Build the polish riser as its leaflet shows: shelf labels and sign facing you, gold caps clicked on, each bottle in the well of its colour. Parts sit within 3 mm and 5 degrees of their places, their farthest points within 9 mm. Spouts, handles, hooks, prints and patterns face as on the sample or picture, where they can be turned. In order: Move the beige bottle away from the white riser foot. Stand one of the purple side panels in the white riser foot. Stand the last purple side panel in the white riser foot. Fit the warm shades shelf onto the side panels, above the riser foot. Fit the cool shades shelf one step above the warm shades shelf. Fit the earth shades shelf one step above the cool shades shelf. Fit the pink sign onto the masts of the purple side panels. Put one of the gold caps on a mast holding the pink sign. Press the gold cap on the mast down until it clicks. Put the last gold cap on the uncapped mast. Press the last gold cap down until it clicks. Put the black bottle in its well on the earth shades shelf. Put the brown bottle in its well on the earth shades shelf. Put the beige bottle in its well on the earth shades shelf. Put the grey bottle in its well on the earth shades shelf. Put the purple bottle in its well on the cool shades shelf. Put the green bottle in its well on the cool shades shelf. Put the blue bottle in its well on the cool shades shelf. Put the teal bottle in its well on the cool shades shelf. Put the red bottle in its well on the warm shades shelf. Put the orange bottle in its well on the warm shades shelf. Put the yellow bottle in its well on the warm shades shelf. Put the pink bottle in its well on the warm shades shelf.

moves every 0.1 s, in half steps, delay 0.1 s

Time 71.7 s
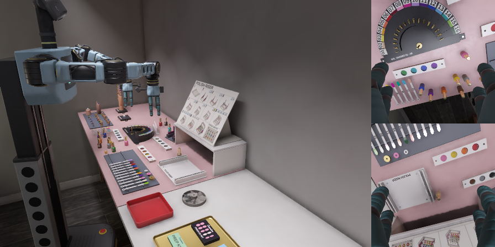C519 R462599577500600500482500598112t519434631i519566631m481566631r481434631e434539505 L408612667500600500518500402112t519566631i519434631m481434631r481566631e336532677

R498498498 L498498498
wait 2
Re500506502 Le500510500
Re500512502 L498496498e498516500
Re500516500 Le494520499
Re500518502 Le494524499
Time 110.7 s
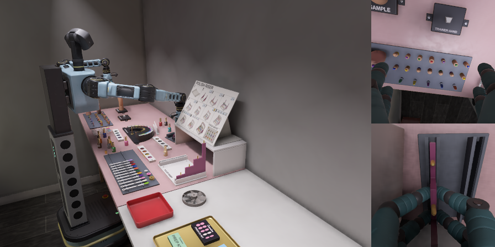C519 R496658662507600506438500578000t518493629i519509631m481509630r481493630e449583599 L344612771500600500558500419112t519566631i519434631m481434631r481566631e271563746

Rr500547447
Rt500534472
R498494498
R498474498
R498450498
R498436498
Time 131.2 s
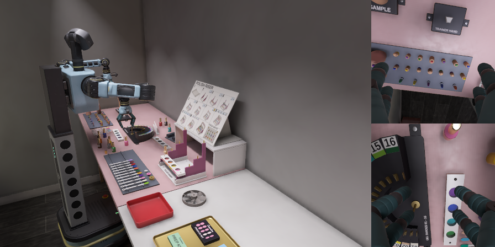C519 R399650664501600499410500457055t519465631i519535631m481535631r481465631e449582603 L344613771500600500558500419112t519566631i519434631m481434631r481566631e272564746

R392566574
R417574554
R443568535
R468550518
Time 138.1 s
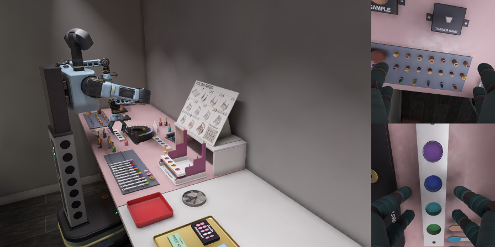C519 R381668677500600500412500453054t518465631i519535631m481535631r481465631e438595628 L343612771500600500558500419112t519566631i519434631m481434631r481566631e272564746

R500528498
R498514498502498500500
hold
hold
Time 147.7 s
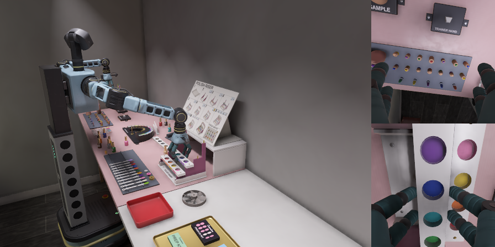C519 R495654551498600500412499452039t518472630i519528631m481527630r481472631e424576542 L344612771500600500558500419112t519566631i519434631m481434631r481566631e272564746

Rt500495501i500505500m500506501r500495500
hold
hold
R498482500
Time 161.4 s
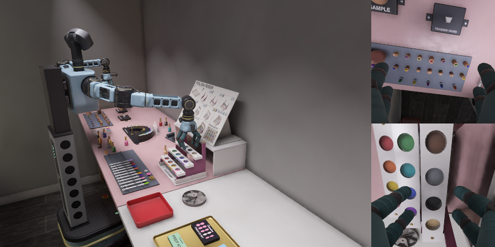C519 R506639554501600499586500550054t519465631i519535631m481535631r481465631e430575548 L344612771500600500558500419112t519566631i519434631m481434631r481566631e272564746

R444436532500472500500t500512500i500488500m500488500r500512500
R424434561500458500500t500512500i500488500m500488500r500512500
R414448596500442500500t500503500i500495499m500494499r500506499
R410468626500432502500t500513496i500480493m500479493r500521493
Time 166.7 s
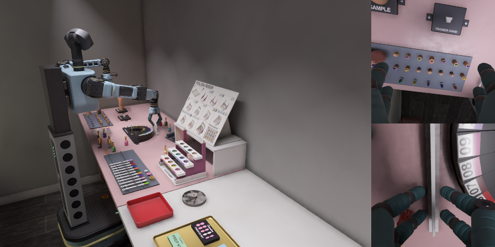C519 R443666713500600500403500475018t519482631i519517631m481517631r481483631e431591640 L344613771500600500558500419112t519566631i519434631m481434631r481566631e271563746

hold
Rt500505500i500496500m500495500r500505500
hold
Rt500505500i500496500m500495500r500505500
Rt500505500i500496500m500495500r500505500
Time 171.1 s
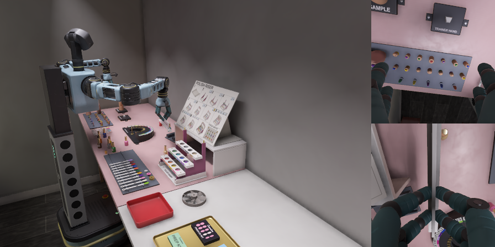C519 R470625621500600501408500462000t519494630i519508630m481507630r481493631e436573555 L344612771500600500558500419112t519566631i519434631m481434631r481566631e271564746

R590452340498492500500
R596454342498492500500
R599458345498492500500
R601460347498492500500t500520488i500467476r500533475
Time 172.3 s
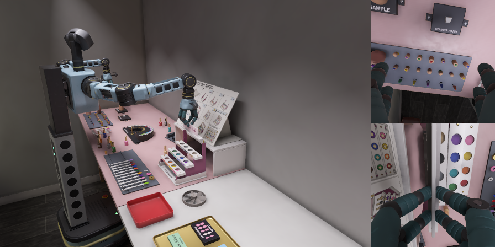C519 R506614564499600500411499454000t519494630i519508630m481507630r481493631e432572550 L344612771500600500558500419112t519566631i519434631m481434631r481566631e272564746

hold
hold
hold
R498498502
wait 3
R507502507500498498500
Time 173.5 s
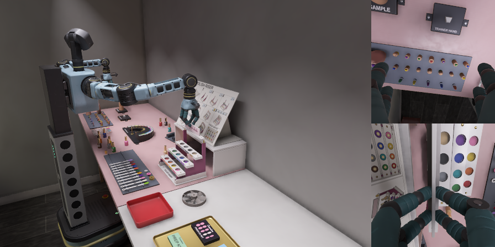C519 R509614565500600500412500453000t519494630i519508630m481507630r481493630e434572552 L344612771500600500558500419112t519566631i519434631m481434631r481566631e272564746

R504512502
R500518502
R498522500
R498522500
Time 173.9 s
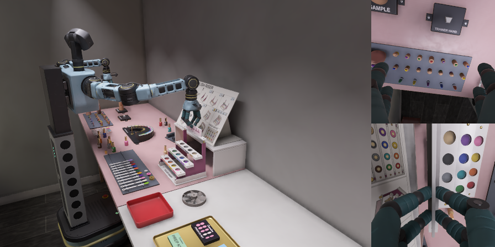C519 R510616566500600500412500452000t519494630i519508630m481507630r481493630e435572553 L344612771500600500558500419112t519566631i519434631m481434631r481566631e272564746

R498520500
R498514500
hold
hold
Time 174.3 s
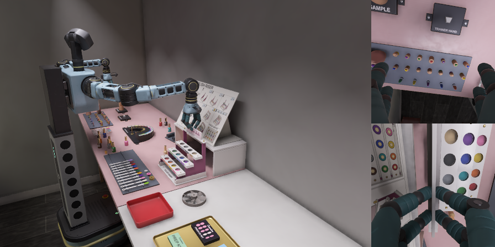C519 R510620566500600500412500452000t519494630i519508630m481507630r481493630e435573553 L344612771500600500558500419112t519566631i519434631m481434631r481566631e272564746

hold
Rt500510495i500482490m500481490r500519490
Rt500501500i500501500m500500501r500499500
Rt500498500i500502500m500502500r500498500
Rt500496500i500504500m500504500r500496500
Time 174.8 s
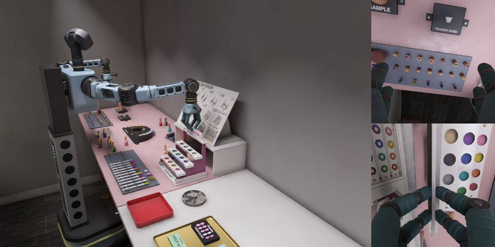C519 R510620566500600500412500452001t519492630i519509630m481509631r481492631e435573553 L344612771500600500558500419112t519566631i519434631m481434631r481566631e272564746

Rt500492500i500508500m500508499r500492500
Rt500491500i500508500m500509499r500491499
Rt500494500i500505500m500506500r500494500
hold
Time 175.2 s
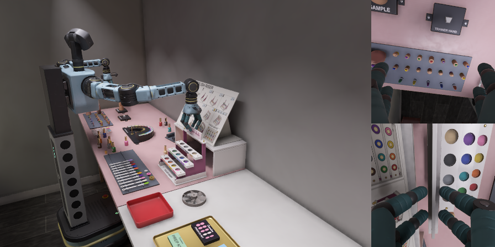C519 R510620566500600500412500452017t519484630i519517631m481516630r481484631e435573553 L344612771500600500558500419112t519566631i519434631m481434631r481566631e272564746

Rt500499501
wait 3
R496482500
R494466501
R481456504502498500500
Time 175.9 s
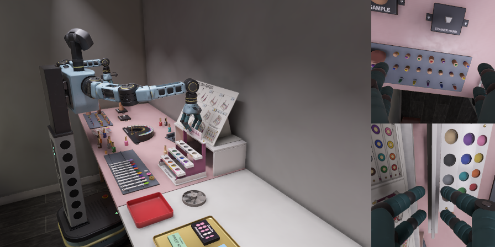C519 R510620566500600500412500452019t519482631i519517631m481518631r481482631e435573553 L344612771500600500558500419112t519566631i519434631m481434631r481566631e272564746

R464460512502496500500
R433472536502494500500
R406486565502490500500
R388508593502490502500
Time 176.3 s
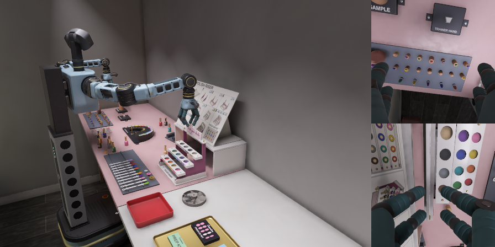C519 R506614568501600500413501451019t519482631i519517631m481518631r481482631e432572550 L344612771500600500558500419112t519566631i519434631m481434631r481566631e272564746

R382530611502488502500
R381550619502488504500
R379564618502486504500
R378574610503482504500
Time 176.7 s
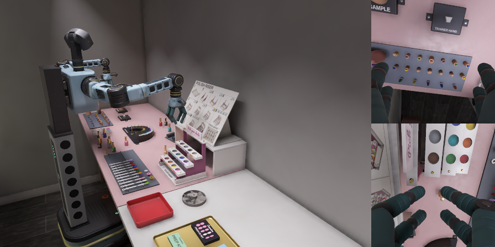C519 R488617584501600500416501445019t519482631i519517631m481518631r481482631e424572542 L344612771500600500558500419112t519566631i519434631m481434631r481566631e272564746

R375582600505476505500
R383584587505474505500
R394578574505476505500
R422564559503480504500
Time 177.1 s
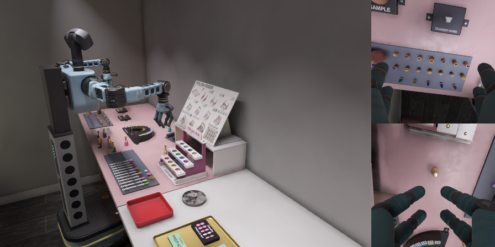C519 R469629601500600501423500436019t519482631i519517631m481518631r481482631e422573540 L344612771500600500558500419112t519566631i519434631m481434631r481566631e272564746

R448546544504486502500
R473526527
hold
hold
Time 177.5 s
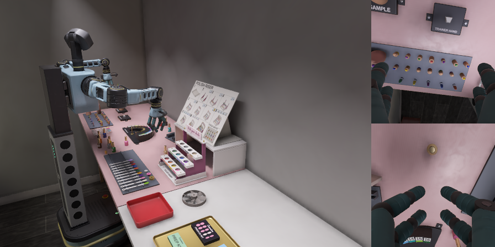C519 R459638609499600502429500429019t519482631i519517631m481518631r481482631e424574542 L344612771500600500558500419112t519566631i519434631m481434631r481566631e272564746

hold
hold
R500500500
B496495502
B490487505
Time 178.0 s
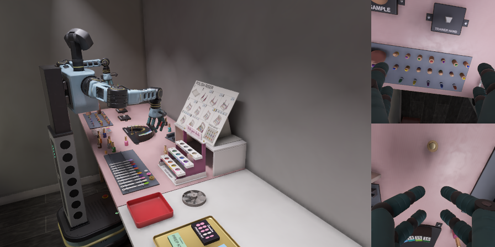C519 R459639610498600503429501429019t519482631i519517631m481518631r481482631e424574542 L344612771500600500558500419112t519566631i519434631m481434631r481566631e272564746

B482478509
B475469512
B469462515
B465456518
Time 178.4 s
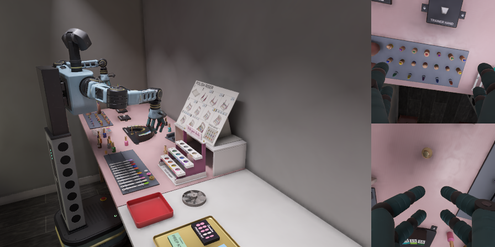C519 R459639603498600502431500427019t519482631i519517631m481518631r481482631e425574533 L340613761500600499560500420112t519566631i519434631m481434631r481566631e268563733

B461451519
B459448520
B459448520
B460449521
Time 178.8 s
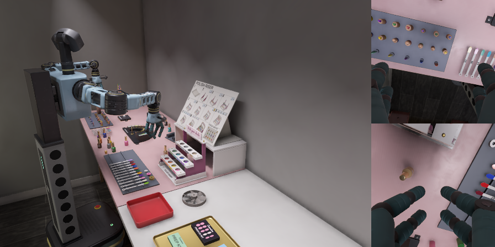C519 R459639584498600502435501424019t519482631i519517631m481518631r481482631e430574512 L332613735500600500564500424112t519566631i519434631m481434631r481566631e262564704

B461451519
B465456518
B470462515
B475469512
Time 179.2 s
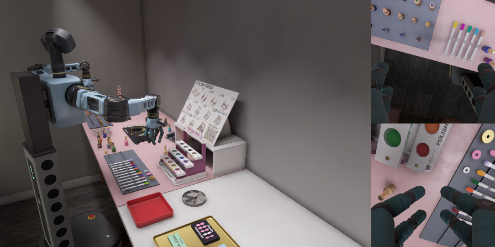C519 R461639564498600503440501420019t519482631i519517631m481518631r481482631e436574492 L325612707500600500569500427112t519566631i519434631m481434631r481566631e257564674

B481477509
B489487506
hold
hold
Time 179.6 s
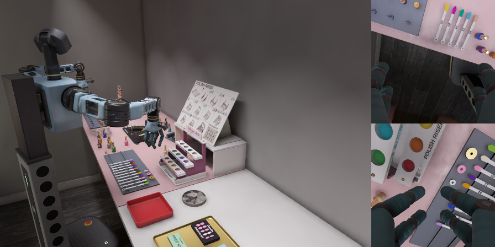C519 R462639554498600503442501418019t519482631i519517631m481518631r481482631e439574482 L322612693500600500571500429112t519566631i519434631m481434631r481566631e255564658

hold
hold
R499500494
hold
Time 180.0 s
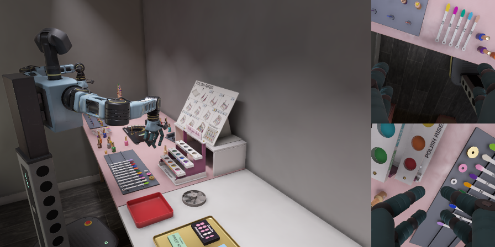C519 R462639556498600502442500418019t519482631i519517631m481518631r481482631e439574482 L322613695500600499571500429112t519566631i519434631m481434631r481566631e255564658

hold
hold
R486498514500498500500t500498499i500503500m500503500r500497500
R470498531500494500500t500496499i500504500m500504500r500496500
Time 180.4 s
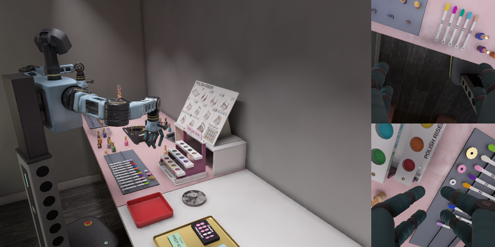C519 R462639555498600502442501418019t519482631i519517631m481518631r481482631e439574482 L322612694500600500571500429112t519566631i519434631m481434631r481566631e255564658

R444500562502488502500t500497500
R423504591502484502500
R406508614502480502500
R392512624502478502500
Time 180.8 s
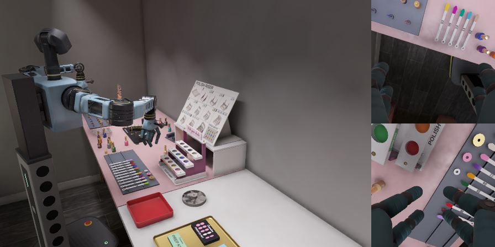C519 R455639563497600503446501416026t519479631i519521631m481521631r481479631e443576487 L322612694500600500571500429112t519566631i519434631m481434631r481566631e255564658

R383514621502478502500
R371516613502478504500e546534635
R363516602502478504500
R354516589502480504500
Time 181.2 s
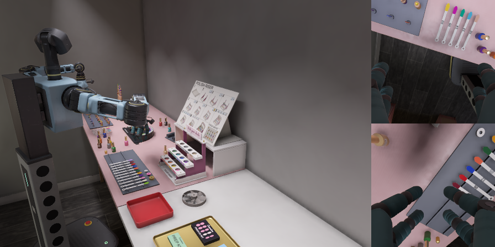C519 R437641583496600502457500410026t519479631i519521631m481522631r481479631e453582506 L322612694500600500571500429112t519566631i519434631m481434631r481566631e255564658

R348518576502480502500
R341520565503482504500
R338524555503482504500
R339526547502484504500e467538641
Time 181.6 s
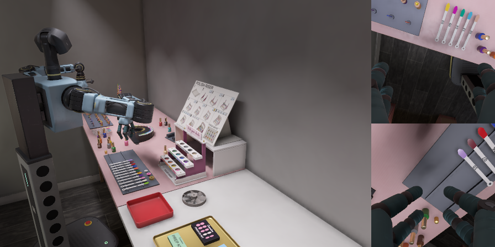C519 R413644597494600502468500405026t519479631i519521631m481522631r481479631e455588530 L322612694500600500571500429112t519566631i519434631m481434631r481566631e255563658

R344538540502484502500
R355550535502486502500
R382568526502488502500
R411578518502490504500
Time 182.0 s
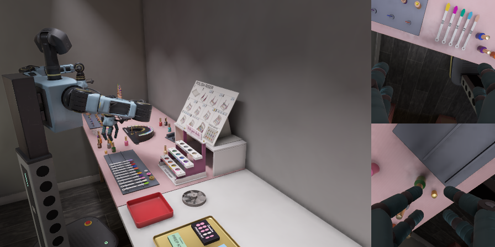C519 R388650605493600501476500403026t519479631i519521631m481522631r481479631e448595552 L322613695500600500571500429112t519566631i519434631m481434631r481566631e255563658

R449576508
R476562501502496502500
R494540499
R500520498
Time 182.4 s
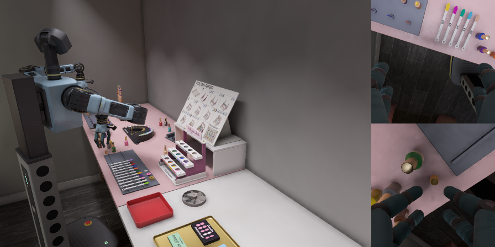C519 R377661607491600501481499402026t519479631i519521631m481522631r481479631e442601560 L322612694500600500571500429112t519566631i519434631m481434631r481566631e255564658

hold
hold
hold
hold
hold
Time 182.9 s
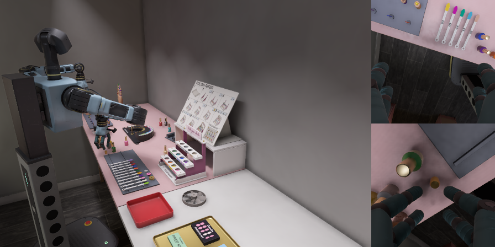C519 R377664607491600501481500402026t519479631i519521631m481522631r481479631e441602560 L322612694500600500571500429112t519566631i519434631m481434631r481566631e255564658

hold
R500500496
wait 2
R498518496
R495536493500498500500
R495546493
R497542494
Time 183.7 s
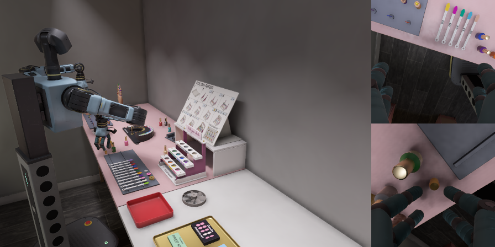C519 R376666607491600501481500402026t519479631i519521631m481522631r481479631e441603559 L322612694500600500571500429112t519566631i519434631m481434631r481566631e255564658

R498528496
hold
hold
R500500498
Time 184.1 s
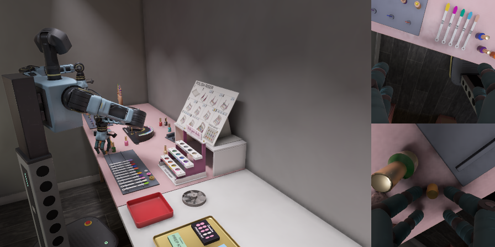C519 R376672606492600501482500402026t519479631i519521631m481522631r481479631e440606559 L322612694500600500571500429112t519566631i519434631m481434631r481566631e255564658

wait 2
Rt500506500i500497501
hold
Rt500506500
Rt500505500i500497500
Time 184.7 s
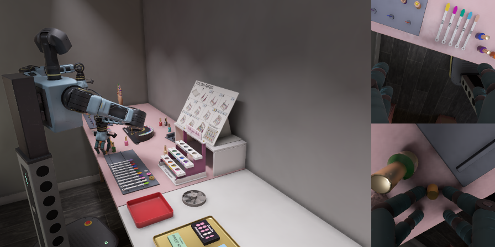C519 R376672607491600501482500402019t519484631i519519631m481522631r481479631e440606559 L322613694500600500571500429112t519566631i519434631m481434631r481566631e255564658

Rt500503500i500496500
hold
Ri500496500
Rt499501500i500496500
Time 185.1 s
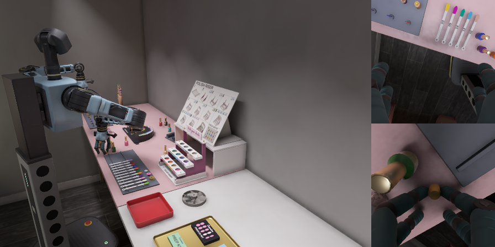C519 R376672607492600501482500402014t519487631i519517632m481522631r481479631e440606559 L322612694500600500571500429112t519566631i519434631m481434631r481566631e255564658

Rt499502499
Ri500495499
Rt500503499i500494499
Rt500503499i500493498
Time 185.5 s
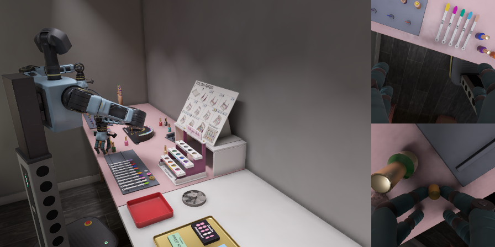C519 R376672606492600501482500402012t518487631i519516632m481522631r481479631e440606559 L322612694500600500571500429112t519566631i519434631m481434631r481566631e255564658

Rt501503499
Rt501504499i500493497
R502488498502502500500t502504499
R506464497502506500500
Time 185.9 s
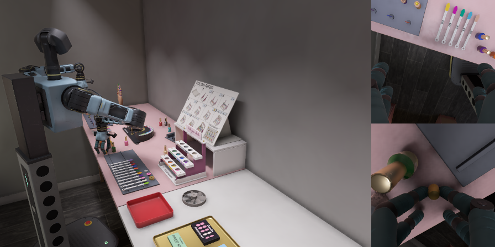C519 R376672607492600501482500402011t519487631i519514632m481522631r481479631e440606559 L322613694500600500571500429112t519566631i519434631m481434631r481566631e255564658

R517436496500510500500
R527414493500516500500t499505499i500493498
R531412492500518500500t497505499
R531426492500516500500
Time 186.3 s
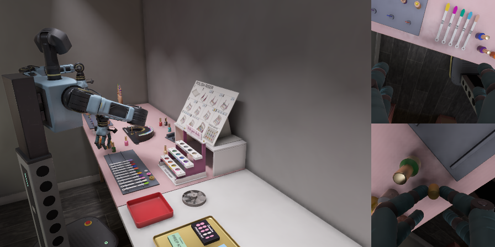C519 R379662606492600502476500403011t520487631i519514632m481522631r481479631e442603558 L322613694500600500571500429112t519566631i519434631m481434631r481566631e255564658

R523450495500512500500
R513472495
R506488497
hold
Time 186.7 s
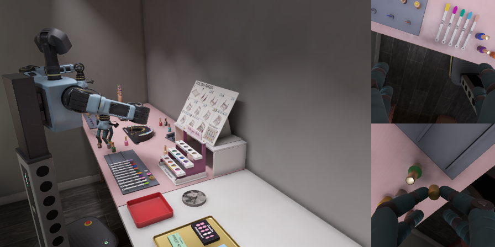C519 R382654606492600503470500405011t517488632i519515632m481522631r481479631e446599555 L322612694500600500571500429112t519566631i519434631m481434631r481566631e255564658

hold
hold
R527484493498506500500
R556464489498514500500
R597446483500524500500
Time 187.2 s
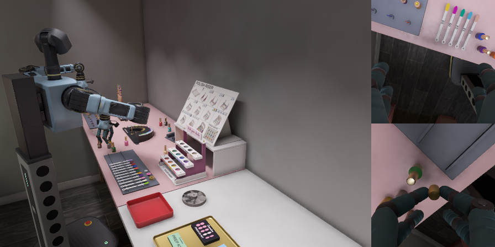C519 R383653605492600503469500405011t517488632i519515632m481522631r481479631e446598554 L322613695500600500571500429112t519566631i519434631m481434631r481566631e255564658

R627436479500532500500
R650436474500536500500
R661440471500536500500
R665446470500536498500
